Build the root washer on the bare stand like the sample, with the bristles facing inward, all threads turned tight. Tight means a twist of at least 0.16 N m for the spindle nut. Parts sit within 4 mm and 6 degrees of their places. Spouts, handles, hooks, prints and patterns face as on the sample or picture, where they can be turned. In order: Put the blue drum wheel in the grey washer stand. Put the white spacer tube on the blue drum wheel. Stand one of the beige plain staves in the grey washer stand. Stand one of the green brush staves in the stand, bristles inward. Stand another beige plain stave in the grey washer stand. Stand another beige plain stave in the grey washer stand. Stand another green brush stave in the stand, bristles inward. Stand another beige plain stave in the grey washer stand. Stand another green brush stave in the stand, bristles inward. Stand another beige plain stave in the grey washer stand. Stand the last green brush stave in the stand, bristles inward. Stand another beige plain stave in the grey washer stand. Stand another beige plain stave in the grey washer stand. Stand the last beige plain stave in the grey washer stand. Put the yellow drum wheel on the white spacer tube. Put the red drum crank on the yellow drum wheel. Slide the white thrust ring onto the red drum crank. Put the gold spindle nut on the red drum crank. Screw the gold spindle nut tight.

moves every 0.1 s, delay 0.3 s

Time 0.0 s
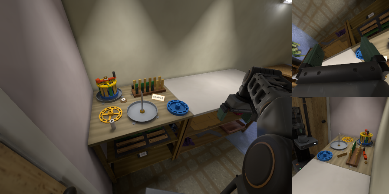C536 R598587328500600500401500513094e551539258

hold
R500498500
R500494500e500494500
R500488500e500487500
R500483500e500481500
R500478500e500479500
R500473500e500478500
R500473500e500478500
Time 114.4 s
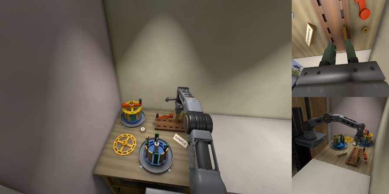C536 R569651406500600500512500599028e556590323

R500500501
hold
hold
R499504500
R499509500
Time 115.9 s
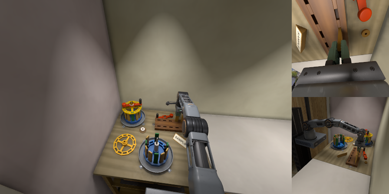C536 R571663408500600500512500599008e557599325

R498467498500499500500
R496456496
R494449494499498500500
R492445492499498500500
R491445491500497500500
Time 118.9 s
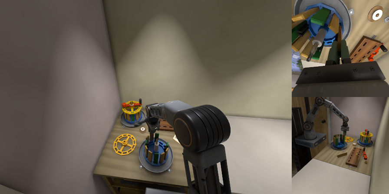C536 R511650355500600500460500592008e533551289

hold
hold
R500502500
R500506500
R501510500
R501514500
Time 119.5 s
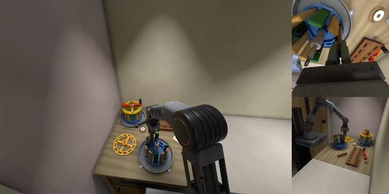C536 R511651355500600500461500592008e532551290

R500515500
R500512500
R500508500
hold
R500501500
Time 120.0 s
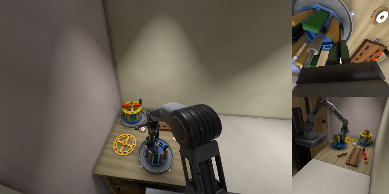C536 R511658355500600500461500592008e531553293

hold
hold
R500500500500500500511
hold
hold
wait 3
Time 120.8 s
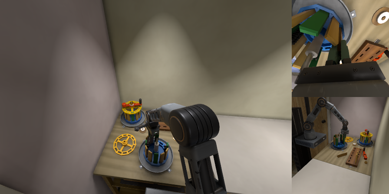C536 R512659355500600500461500592008e531554294

hold
hold
R500494500
R501486500500500500509
R502476502500501500500
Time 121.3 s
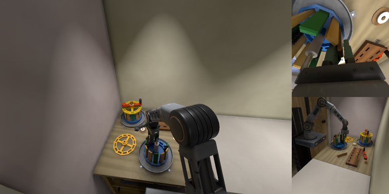C536 R512659355500600500461500592019e531554294

R506470504
R514469510500503500500
R523474516500505500500
R534484524499508500500
R541493530499509500500
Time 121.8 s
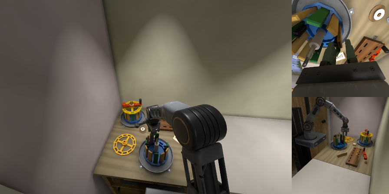C536 R513650356500600500461500592028e533551290

R545499533500509500500
R547501533500509499500
R547503533500510499500
R546505533501510500500
R546507534501509500500
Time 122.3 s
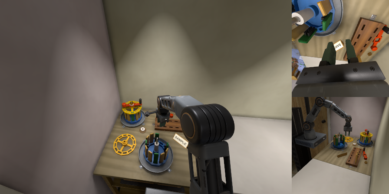C536 R530643369500600500474500597028e540553294

R546508534500509500500
R546509533500510499500
R547509533501510499500
R546509533501509500500
R544510533500509500500
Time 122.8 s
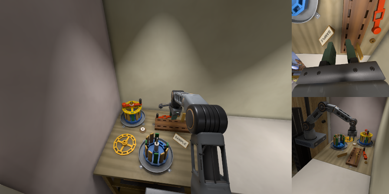C536 R555645386500600499491501600028e549564308

R538511528500508500500
R530510522501506499500
R520508515501504499500
R511506509
R504503504500501500500
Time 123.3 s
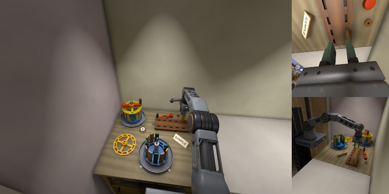C536 R576650401500600499506501600028e560587321

hold
hold
hold
R500504500
R500510500
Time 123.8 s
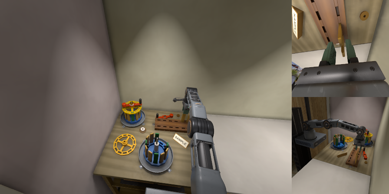C536 R584653407500600500512500599028e563600325

R500518500
R500522500501500500472
R500520500
R500513500
R500507500
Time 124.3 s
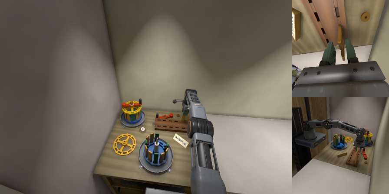C536 R584658407500600500512500599028e563601325

hold
hold
hold
hold
hold
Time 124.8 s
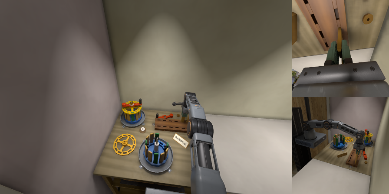C536 R584663406500600500512500599009e563601325

hold
R500495500
R500489500
R500479500
R499472498500501500500
R494469493500505500500
R489471486499508500500
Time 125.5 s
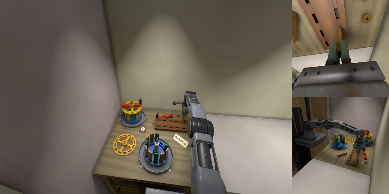C536 R584660406500600500512499599008e563601325

R482478477499512500500
R477487470500515500500
R472494464500517500500
R470498462499518500500
R469501461499519500500
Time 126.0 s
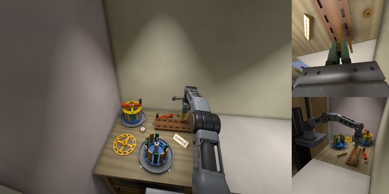C536 R578647399501600500526500597008e561584319

R470501460499519501500
R470500460500519501500
R470500461500519500500
R470500461499519500500
R470500462499519500500
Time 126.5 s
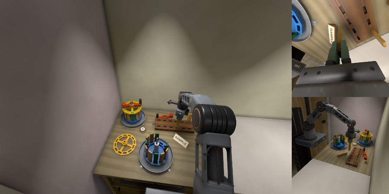C536 R563646380501600500556499583008e553562305

R470500461499519501500
R470501461499519501500
R472503464500518500500
R474505468500516500500
R480508475499512500500
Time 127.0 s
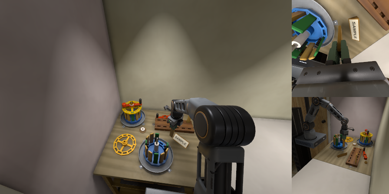C536 R547646359500600500581499559008e546550290

R486510482499509500500
R492510490
R497508496500502501500
R500505499
hold
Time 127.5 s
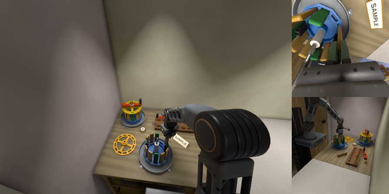C536 R536649346501600500592499539008e542545281

hold
R500500500
hold
R500501500
R499503500
R499507500500501499500
R500511500
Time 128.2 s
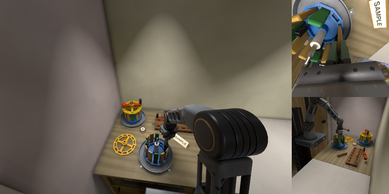C536 R535651345500600500592500538008e542546282

R500514500
R500516500501500500500
R500513500
R500508500
hold
